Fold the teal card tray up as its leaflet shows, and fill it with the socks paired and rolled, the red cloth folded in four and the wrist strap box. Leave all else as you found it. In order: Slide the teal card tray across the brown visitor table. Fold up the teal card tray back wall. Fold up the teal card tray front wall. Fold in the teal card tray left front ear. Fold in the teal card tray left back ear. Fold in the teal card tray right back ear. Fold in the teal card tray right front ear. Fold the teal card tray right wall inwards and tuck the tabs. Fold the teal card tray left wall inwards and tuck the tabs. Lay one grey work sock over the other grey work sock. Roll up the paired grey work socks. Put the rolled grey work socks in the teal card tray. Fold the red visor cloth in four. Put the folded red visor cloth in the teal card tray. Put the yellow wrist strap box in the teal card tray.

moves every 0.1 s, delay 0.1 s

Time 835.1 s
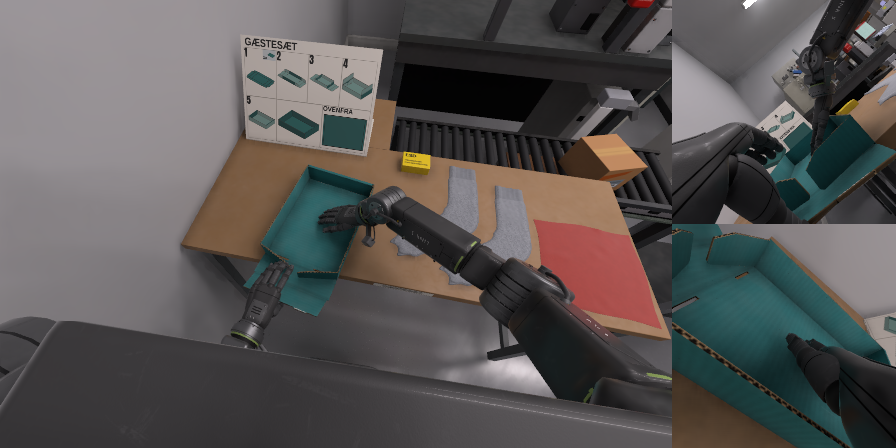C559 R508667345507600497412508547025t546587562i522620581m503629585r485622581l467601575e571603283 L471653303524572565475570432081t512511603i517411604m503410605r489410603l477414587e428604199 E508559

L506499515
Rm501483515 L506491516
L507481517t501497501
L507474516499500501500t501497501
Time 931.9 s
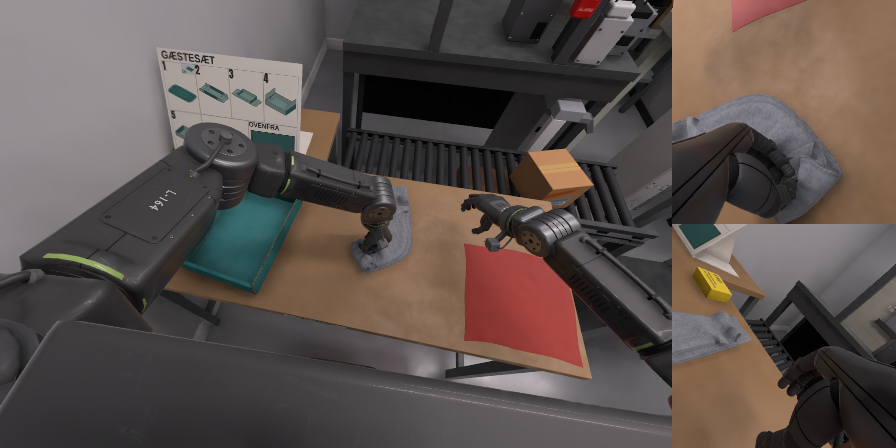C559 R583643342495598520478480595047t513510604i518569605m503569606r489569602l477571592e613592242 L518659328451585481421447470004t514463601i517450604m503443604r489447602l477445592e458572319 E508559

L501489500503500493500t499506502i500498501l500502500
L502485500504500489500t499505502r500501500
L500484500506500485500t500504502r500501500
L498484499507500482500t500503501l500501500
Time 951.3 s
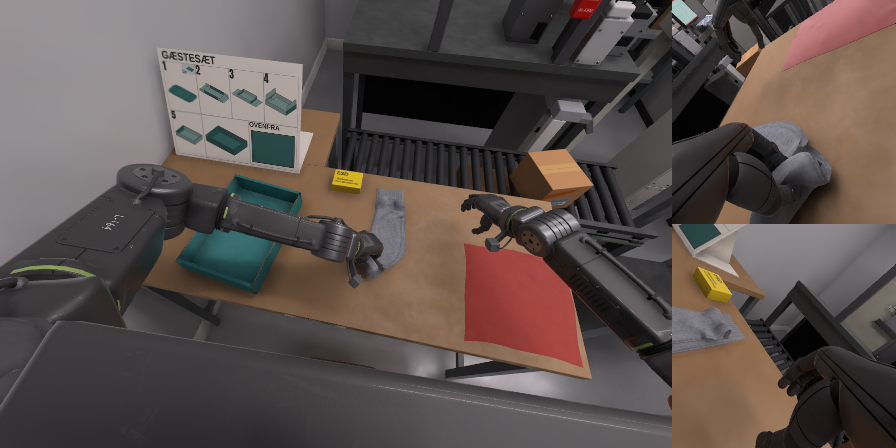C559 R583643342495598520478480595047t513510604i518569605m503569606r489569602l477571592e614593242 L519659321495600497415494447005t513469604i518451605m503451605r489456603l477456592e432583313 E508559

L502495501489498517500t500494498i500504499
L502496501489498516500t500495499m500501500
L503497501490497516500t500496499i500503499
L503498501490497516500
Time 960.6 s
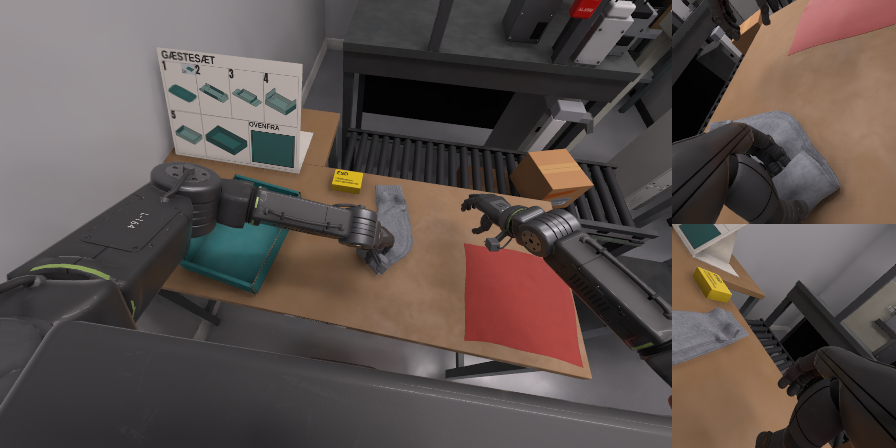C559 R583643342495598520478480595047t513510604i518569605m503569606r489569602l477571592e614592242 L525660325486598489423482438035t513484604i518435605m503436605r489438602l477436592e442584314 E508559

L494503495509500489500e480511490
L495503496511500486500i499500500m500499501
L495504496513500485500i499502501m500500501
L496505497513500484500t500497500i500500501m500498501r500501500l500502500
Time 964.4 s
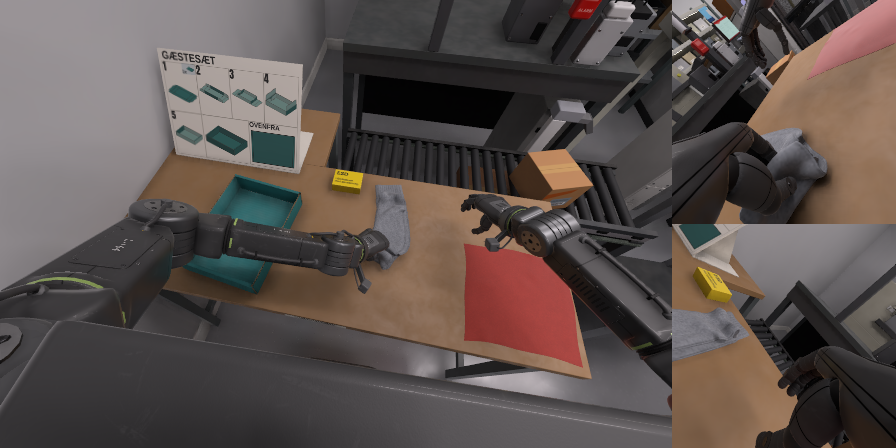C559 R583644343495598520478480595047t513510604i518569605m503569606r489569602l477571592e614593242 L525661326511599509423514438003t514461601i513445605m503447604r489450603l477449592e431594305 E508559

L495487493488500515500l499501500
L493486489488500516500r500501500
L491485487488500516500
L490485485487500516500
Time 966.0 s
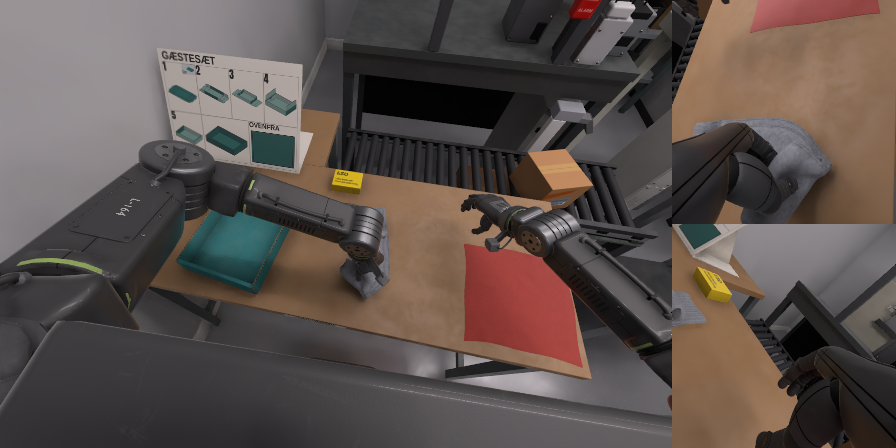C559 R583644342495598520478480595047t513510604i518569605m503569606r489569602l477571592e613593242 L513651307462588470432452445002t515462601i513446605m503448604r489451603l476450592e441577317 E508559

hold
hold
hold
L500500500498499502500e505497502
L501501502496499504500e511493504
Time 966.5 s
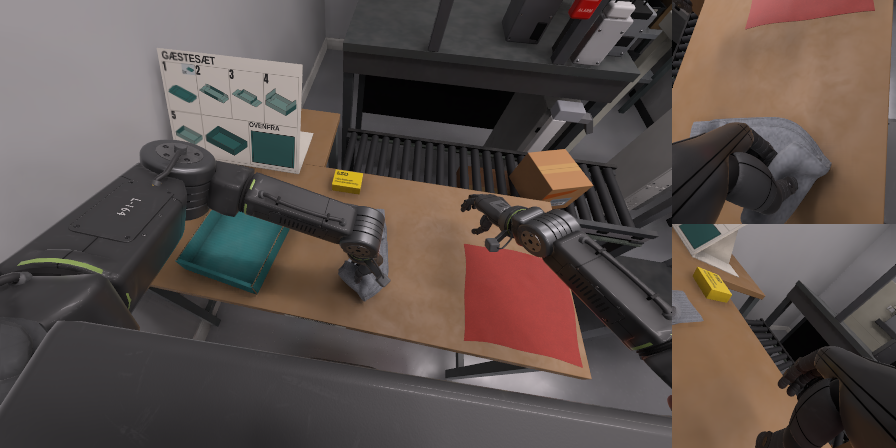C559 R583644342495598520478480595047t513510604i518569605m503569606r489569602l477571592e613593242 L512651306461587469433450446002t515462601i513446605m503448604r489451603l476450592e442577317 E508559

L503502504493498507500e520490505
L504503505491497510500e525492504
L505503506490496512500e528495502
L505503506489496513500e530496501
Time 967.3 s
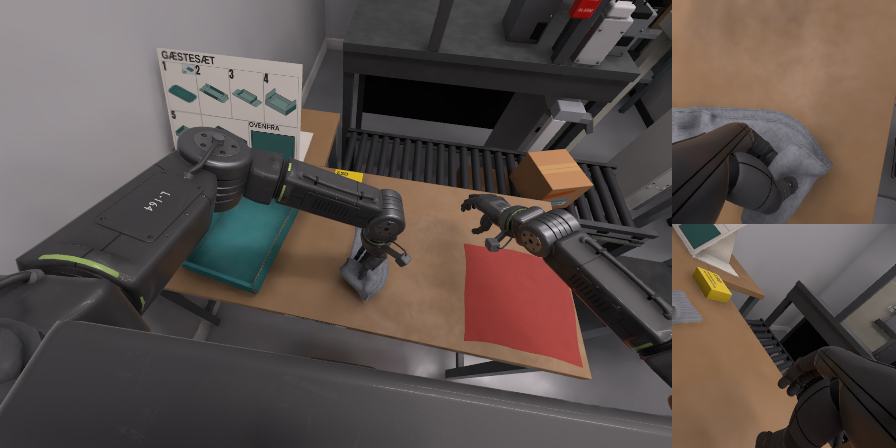C559 R583643342495598520478480595047t513510604i518569605m503569606r489569602l477571592e613593242 L514653309448570452448429453002t515462601i513446605m503448604r489451603l476450592e455573318 E508559

L506507507490495511500e533504492
L505507506490495510500e528512489
L504509506491496509500e526516486
L502510505491496508500e527515486
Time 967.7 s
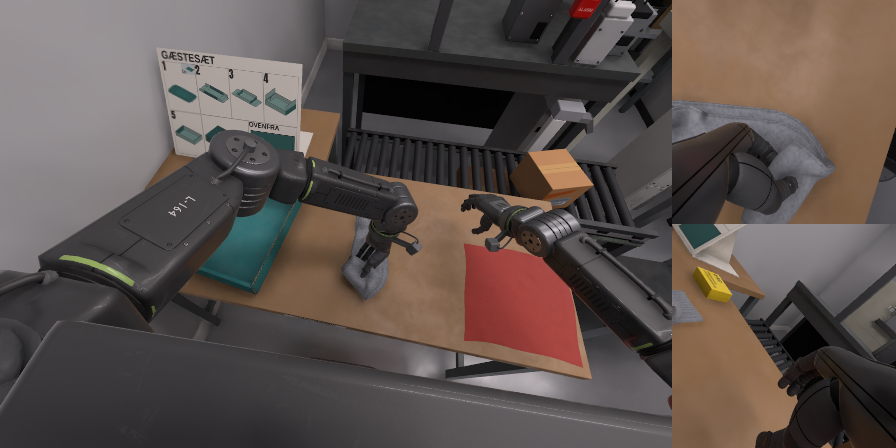C559 R583643342495598520478480595047t513510604i518569605m503569606r489569602l477571592e613593242 L516654311443557442460418459002t515462601i513446605m503448604r489451603l476450592e465573317 E508559

L501511504491496508500e531509485
L502510504492496508500t504471481e535504484
L502507504494497506500e534501486
L503505504496498505500r500501499e530500485
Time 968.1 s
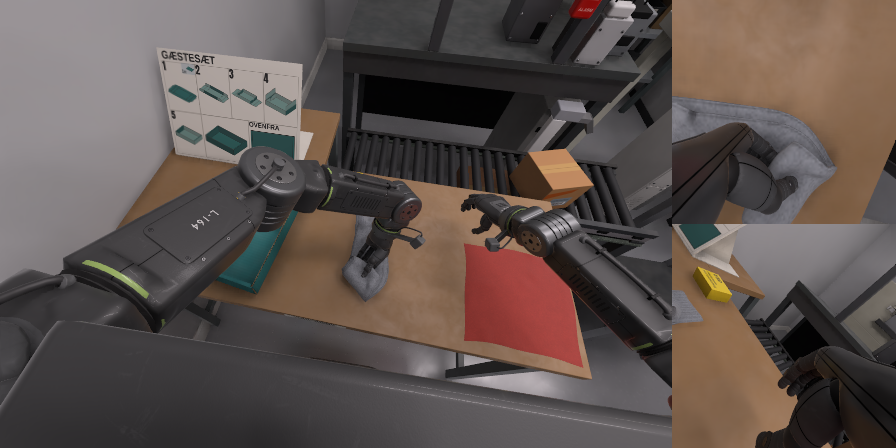C559 R583643342495598520478480595047t513510604i518569605m503569606r489569602l477571592e613592242 L517658312441544433470410467002t515462602i513446605m503449604r489451603l476450592e474577312 E508559

Ll500501500e520500489
Lt503472482i504522492
Lt503473482i504521492
Lt502473483
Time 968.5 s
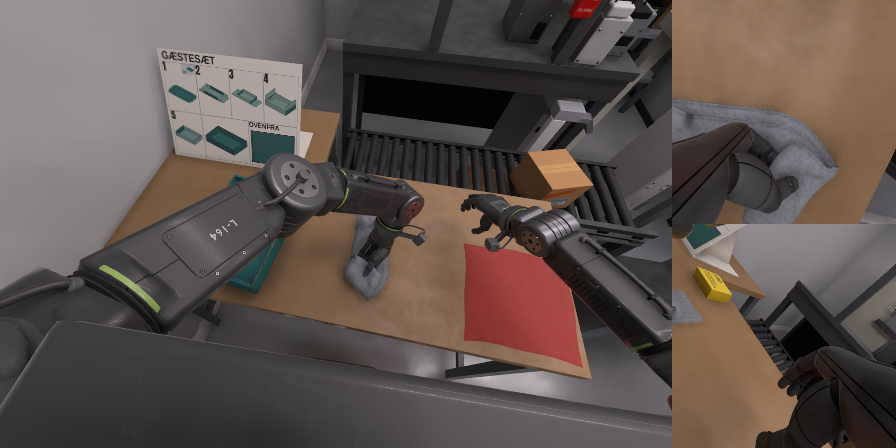C559 R582643342495598520478479595047t513510604i518569605m503569606r489569602l477571592e613593242 L517658314440541431473409469002t515462602i514446605m503449604r489452602l476451592e481577309 E508559

Lt501474484i500520492m500508497r500501500l500501500
Lt498475486i494518493
Lt497477487i493516494m500507497
Lt497479489m501506498r500501500
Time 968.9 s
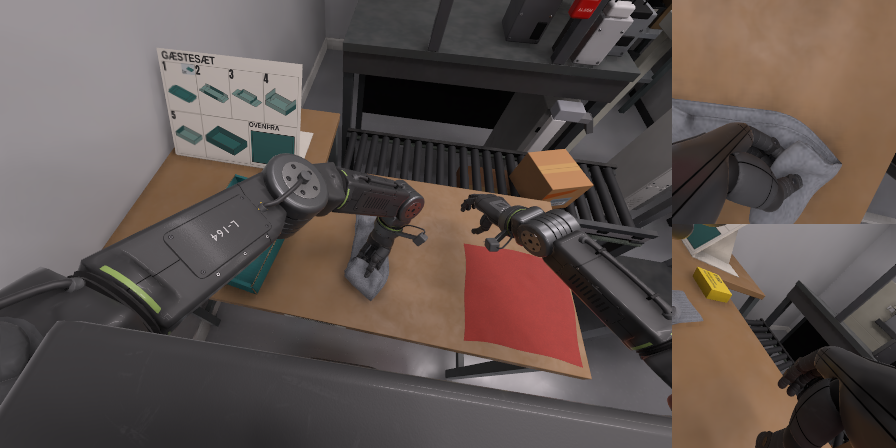C559 R583644342495598520478480595047t513510604i518569605m503569606r489569602l477571592e613593242 L517659314440541431474409469001t519462602i520446606m503451604r489453602l477452592e482577309 E508559

Lm501505498
Lt498482491i499516495m501504498
L499499499501500499500t498484492i499514495m500503498r500499500
L499499499502500498500t496496498i500507498m500498500r500495501l500495501
L499498500504500496500t495511501i500499499m500493501r500491500l499491500
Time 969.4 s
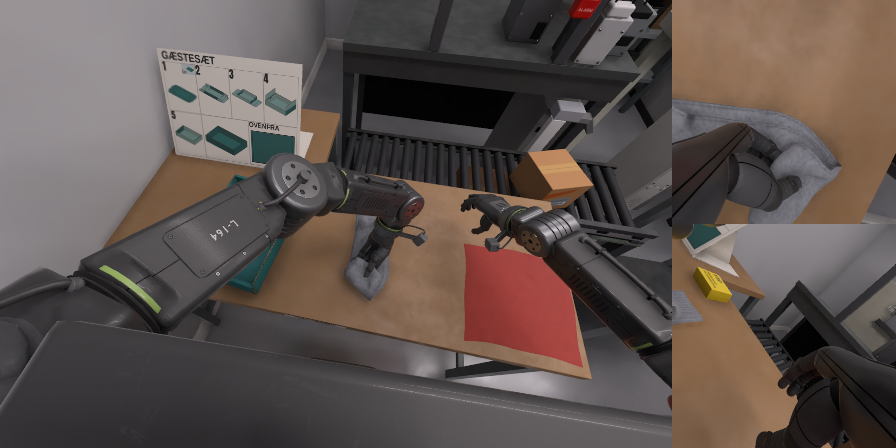C559 R583644342495598520478480595047t513510604i518569605m503569606r489569602l477571592e613593242 L517659314440541431473409469002t518463603i517446606m503451604r489453602l477452592e481577309 E508559

L499498501505499496500t495516502i500496500m500492501r501491500l500492500e488496508
L500498501505499495500t496516501i500496500m500493501r501493500l500493500
L500498501505500495500m500493500r500496500l501496500
L500498501505500495500t499503500e487498507
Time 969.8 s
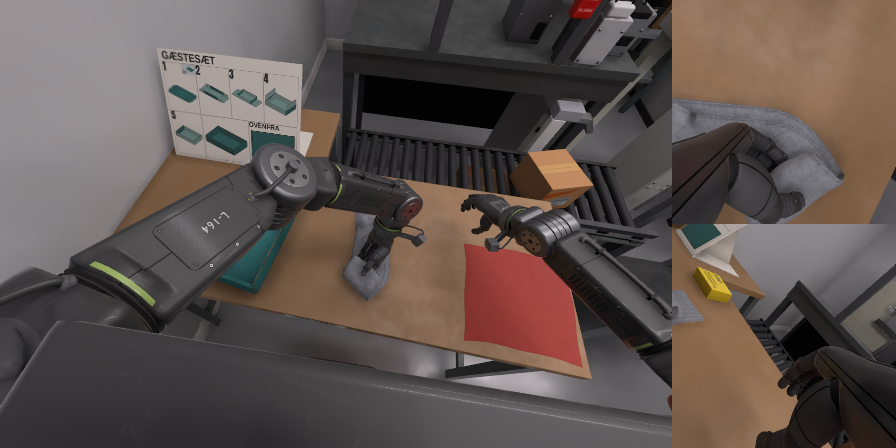C559 R583644342495598520478480595047t513510604i518569605m503569606r489569602l477571592e613593242 L518658314442547433470412464022t513478604i517443605m503445605r490443602l476442592e478575312 E508559

L500498500505500495500m501495500
L500498500505500496500m501495501
L500499499503500497500
Lm500497501
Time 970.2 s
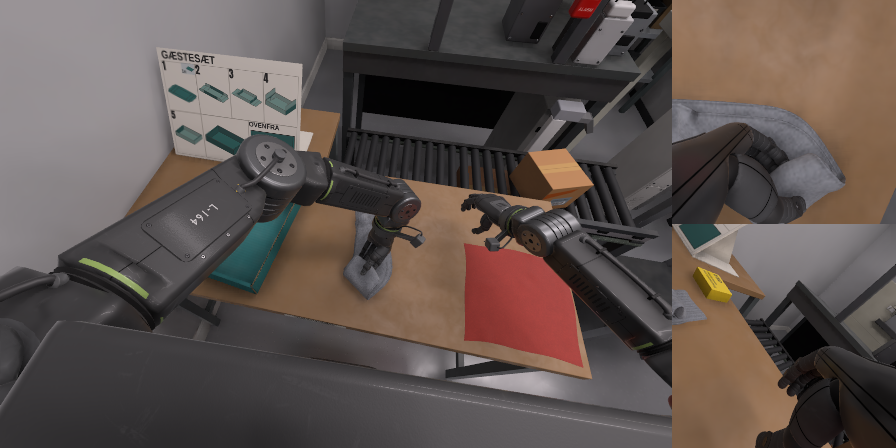C559 R583643342495598520478480595047t513510604i518569605m503569606r489569602l477571592e613592242 L518658314445553436465415459025t512480604i518442605m504441605r489442602l477441592e474573314 E508559

hold
Lm499498501
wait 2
L500499501502500498500m500499501e496504500
L502500503504500497500e494505500
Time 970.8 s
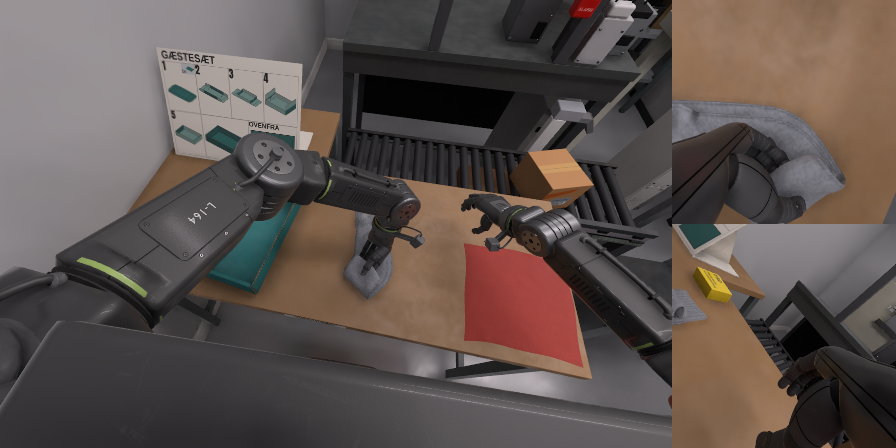C559 R583643342495598520478480595047t513510604i518569605m503569606r489569602l477571592e613592242 L518658315445554436465416459025t512480604i518442605m503441605r489442602l477441592e473573314 E508559

L504500505506500494500
L505500507508500493500e488505502
L506500508510500491500m500499500e486506503
L507499509511500491500e484507502
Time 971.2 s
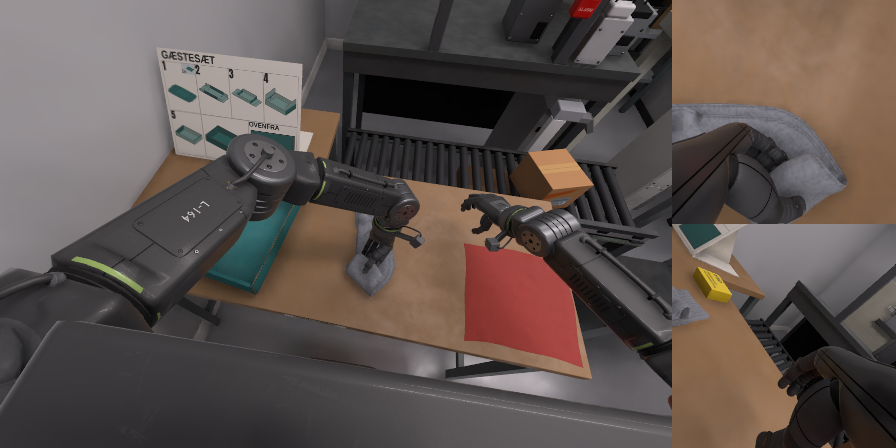C559 R583643342495598520478480595047t513510604i518569605m503569606r489569602l477571592e613592242 L520658316448561440460421454025t512480604i518442605m503441606r489442602l477441592e471574315 E508559

L507498509512499490500m499500500e483503503
L507496509513499489500e481501504
L506492508514498488500
L505489506515497487500m501501499
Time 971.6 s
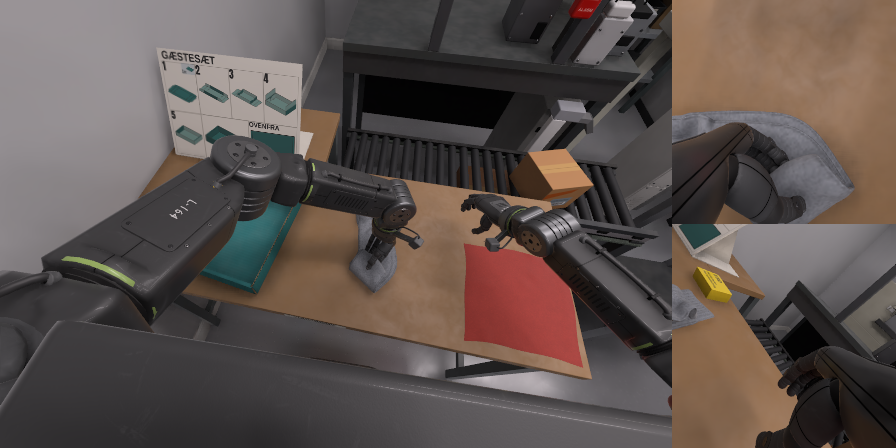C559 R583643342495598520478480595047t513510604i518569605m503569606r489569602l477571592e613593242 L522659319454571447454430446025t512480604i518442605m503441606r489442602l477440592e466575316 E508559

L503485504516496487500
L500484501516495487500
L498485498515495488500
L495486495515495488500
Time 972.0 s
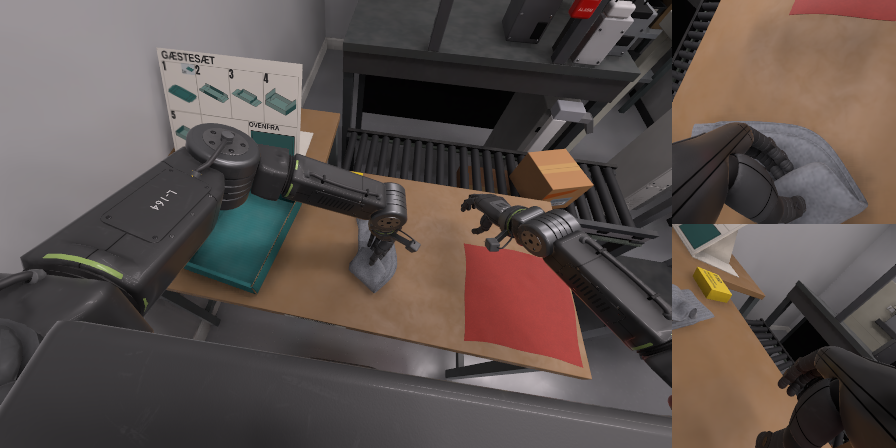C559 R583643342495598520478480595047t513510604i518569605m503569606r489569602l477571592e613593242 L524655322468586460448449432025t512480604i518442605m504442605r489442602l477440592e459572318 E508559

L494487493515495489500
L493487491516495489500
L492488491516495489500
L492488490516495488500
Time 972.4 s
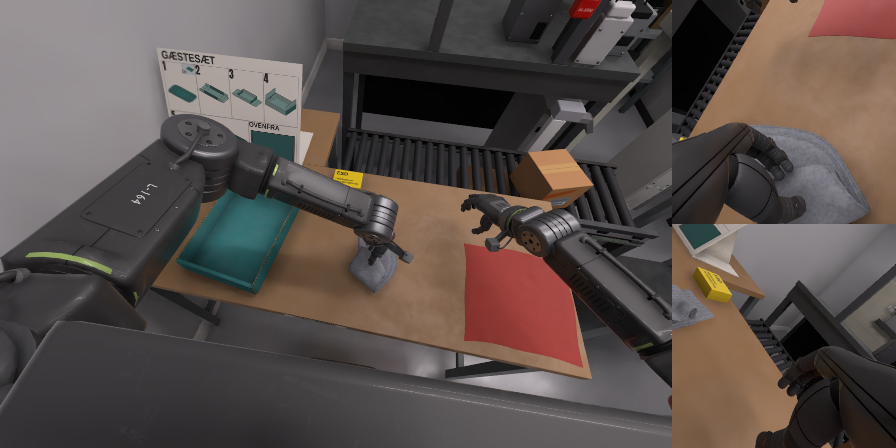C559 R583643342495598520478480595047t513510604i518569605m503569606r489569602l477571592e614592242 L523651320480594474446467422025t512480604i518442605m504442605r489442602l477440592e451569320 E508559

L492488490516495488500
L493489490516495489500e484505498
L493490492514496490500e489502499
L495493493511497492500e494499500
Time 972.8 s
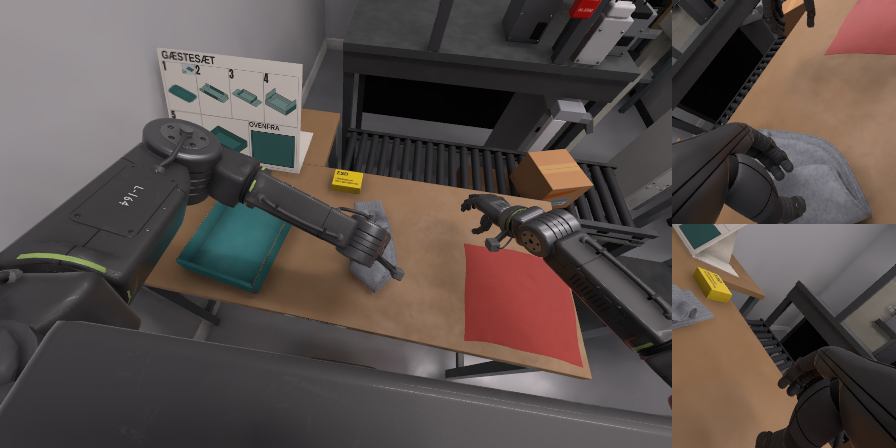C559 R583643342495598520477480595047t513510604i518569605m503569606r489569602l477571592e614592242 L522648319491599487447485416025t512480604i518442605m504442605r489442602l477440592e445571320 E508559

L496495495
hold
hold
hold
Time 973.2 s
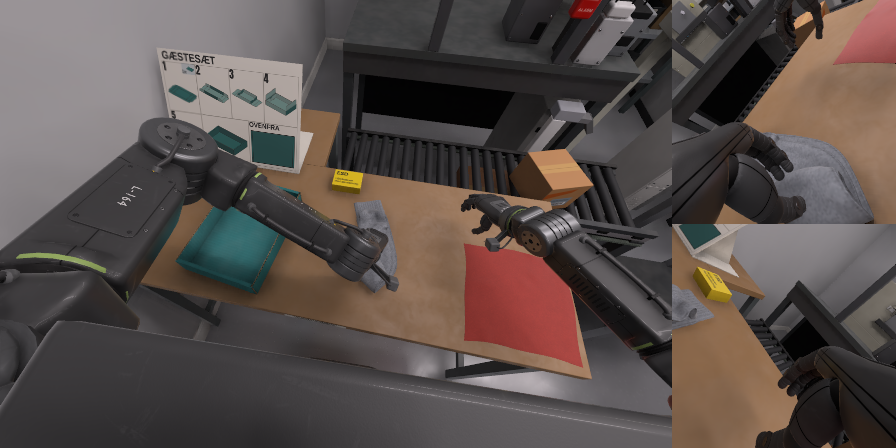C559 R583643342495598520478480595047t513510604i518569605m503569606r489569602l477571592e614593242 L521647317498600497449496414025t512480604i518442605m504442605r489442602l477440592e443570320 E508559

hold
R491500502499500500500t500503500i500497500m500497500r500497500l500497500 L499502498502501499500t500503500i500497500m500497500r500497500l500496500
R482500506498501500500t500505500i500495500m500495500r500495500l500495500 L498504496503503498500t500507500i500493500m500492500r500492500l500492500
R469501511497502499500i500498500m500499500 L496508494505506496500i500493500
R458502516496503499500t501518497i500491499m500495499 L495511492507509494500
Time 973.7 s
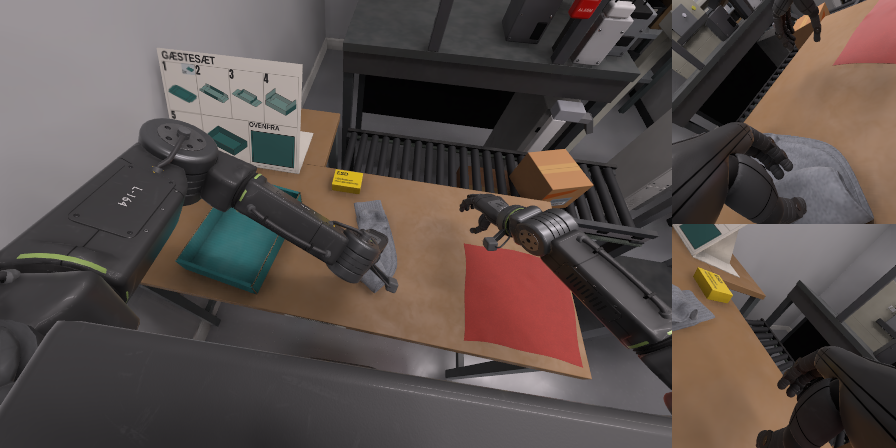C559 R581644343495598519478480595042t513512604i518566605m503567606r489567602l477568592e612594243 L521647317499600498448498414030t512482604i518439605m504439605r489439602l477437592e443571319 E508559

R451502519495503499500t500502500i500498500m500498500 L494513491509510493500
R448502520495503499500t501513498i500491499m500494499 L495514490509511493500
R447502520495503499500t499493501i500503500m500500501 L495514490509510493500
R447502520495504499500m500501500 L496514491508509494500
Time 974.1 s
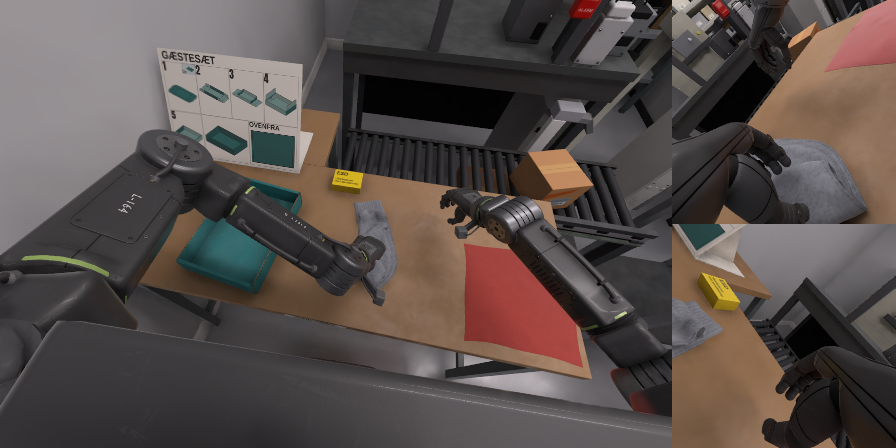C559 R570645347496599515480484597029t513521604i518561605m503564605r489564602l477566592e604601250 L520650315504600505442506419039t512486604i518435605m504434605r489434602l477433592e440575318 E508559

R446502520495504498500m500502500 L496513492507507495500e493512494
R448502519495504498500 L496512494505506496500e495509495
R451504516495503499500 L497511495504505497500e497507496
R456506512496503499500 L498511497
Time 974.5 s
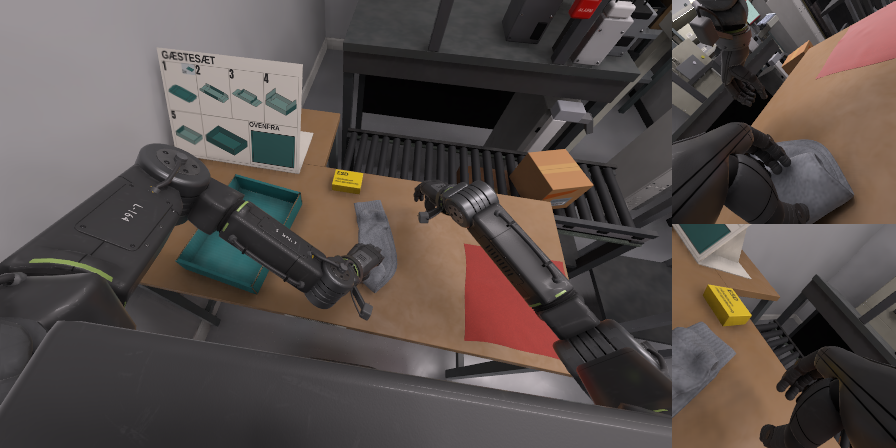C559 R553646354498600509484491598035t512516604i518564605m503564605r489564602l477566592e592606261 L519655313511599513435517426039t512486604i518434605m504434605r489434602l477433592e438579316 E508559

R461508508497502499500 L499510498
R464509506497502499500 L500509498
R466510505497502499500 L500508498
R466510504497502500500 L500508499
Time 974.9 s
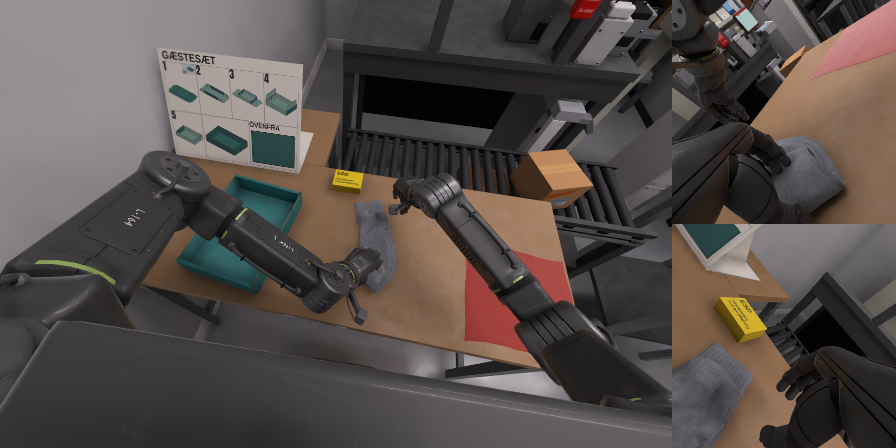C559 R541648358500600505487495599036t512515604i518564605m503564605r489564602l477566592e582609267 L519658312513598514433519428039t512486604i518434605m504434605r489434602l477433592e437581314 E508559

R466510504497502500500 L499508499
R467510504498502500500 L499508499
R472508503498502500500 L499507499
R478506502 L500505499
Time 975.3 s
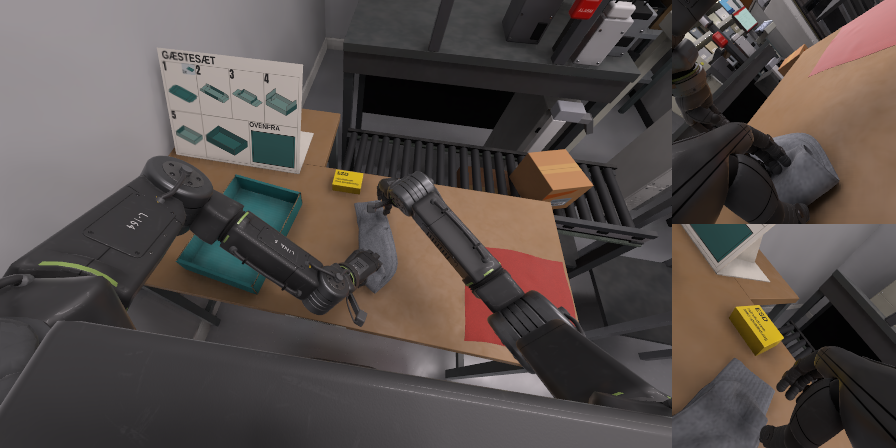C559 R530652359500600501489499599036t512515604i518564605m503564605r489564602l477566592e573610271 L519661312513598514433520429039t512486604i518434605m504434605r489434602l477433592e437583314 E508559

R486503501499501500500 L500503499
hold
hold
Lm499500501
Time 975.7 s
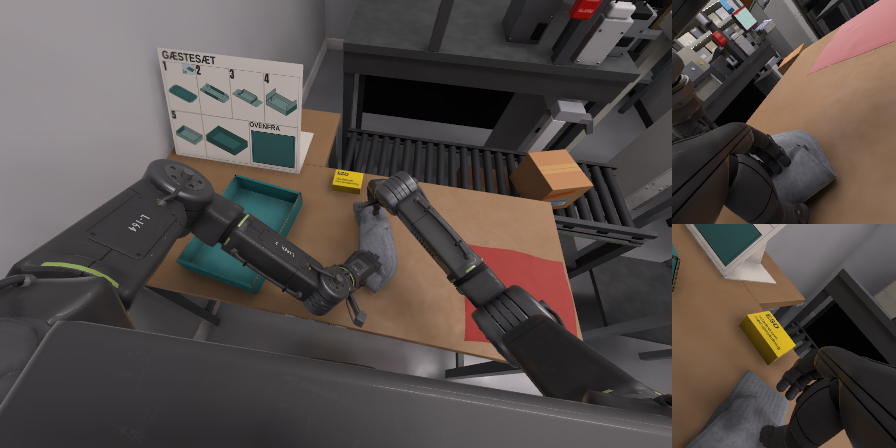C559 R525653360500600500490500600036t512515604i518564605m503564605r489564602l477566592e568610273 L519662312513598515433520429040t512486604i518434605m504434605r489434602l477433592e438584313 E508559

hold
hold
R500502499
R499504499
R499508499
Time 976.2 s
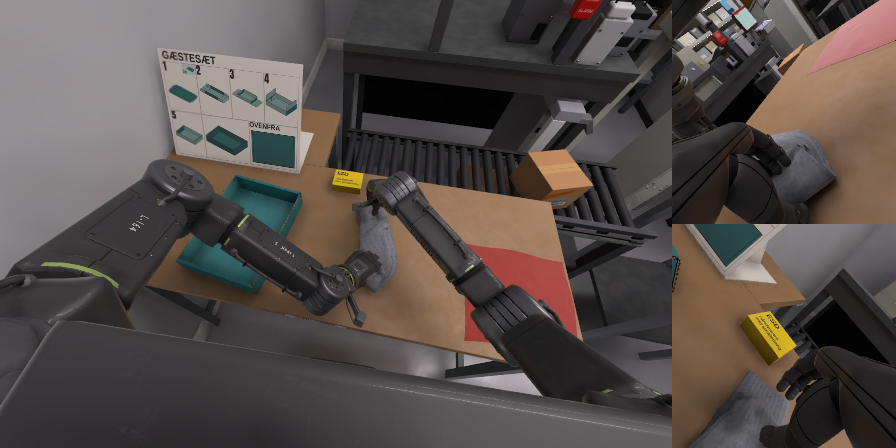C559 R525654360500600500490500600036t512515604i518564605m503564605r489564602l477566592e568610273 L519662312513598515433520429040t512487604i518434605m503434606r489434602l477433592e438584313 E508559

R499510499
R499512499 Lm501500500
R499513499
R499513499
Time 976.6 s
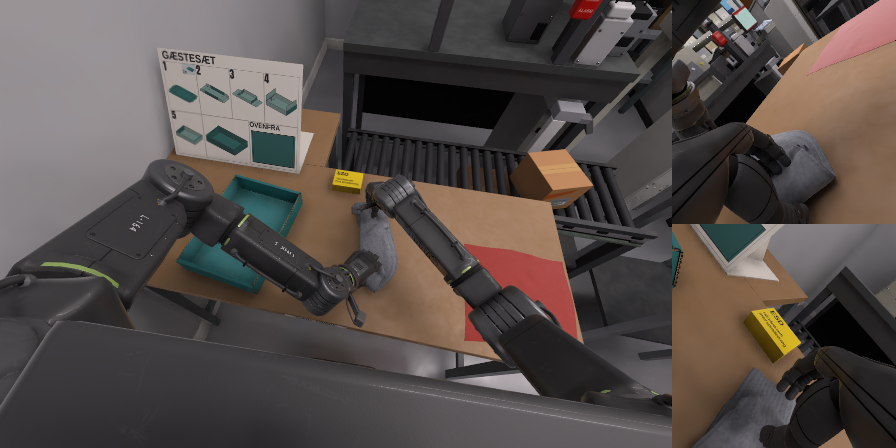C559 R524657360500600500490500600036t512515604i518564605m503564605r489564602l477566592e567610273 L519662312513598515433520429040t512487604i518434605m503434606r489434602l477433592e438584313 E508559

R499513498
R499511498 Li500501499
R499509499
hold
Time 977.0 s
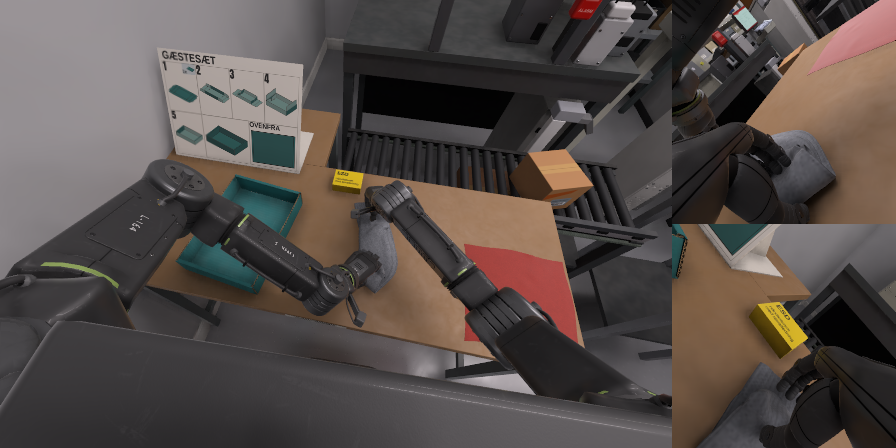C559 R524661360500600500490500600036t512515604i518564605m503564605r489564602l477566592e566611272 L519662312513598515433520429040t512487604i518434605m504434605r489434602l477433592e438584313 E508559

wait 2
Li500500501
hold
Lm499500500
hold
Rt500505500i500496500m500495500r500495500l500494500
hold
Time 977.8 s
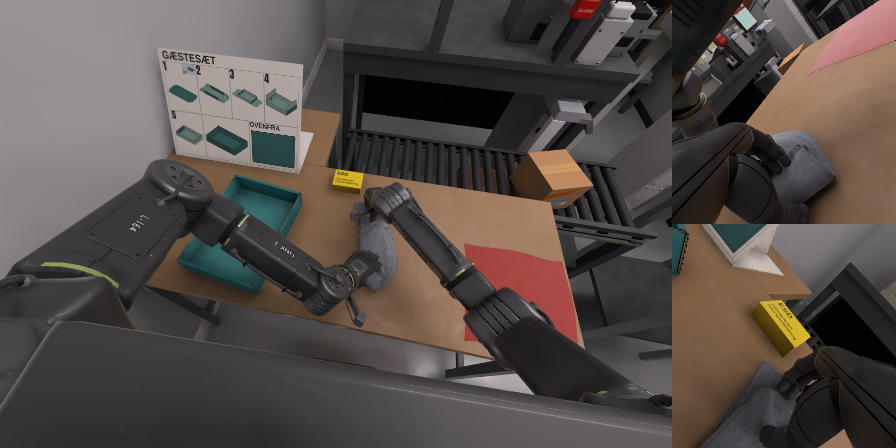C559 R524662360500600500490500600036t512515604i518564605m503564605r489564602l477566592e566611272 L519662312513598515433520429040t512487604i518434605m503434605r489434602l477433592e438584313 E508559

R500499500i500496500m500495500r500495500
Rt500504500i500496500m500495500r500495500l500495500
R500499501t500504500i500496500m500495500r500495500l500495500 Lm500500499
Ri500496500m500495500r500495500l500495500 Li501501500
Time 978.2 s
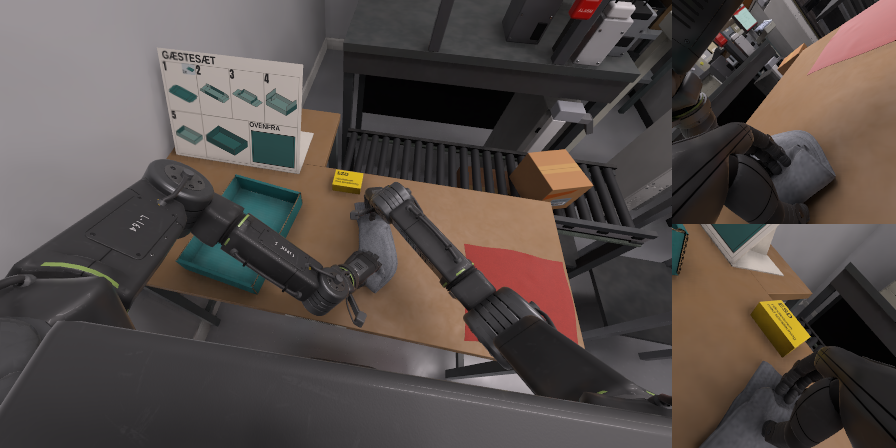C559 R524662360500600500490500600026t512520604i518559605m503558605r490558602l477560592e566611273 L519662312513598515433520429040t512487604i518434605m503434605r489434602l477433592e438584313 E508559

R500500501t500504500i500496500m500495500r500495500l500495500 Lm501500500
Rt500504500i500496500m500495500r500495500l500495500
R500500501t500504500i500496500m500495500r500495500l500495500
Rt500504500i500496500m500495500r500495500l500495500 Lm500501500
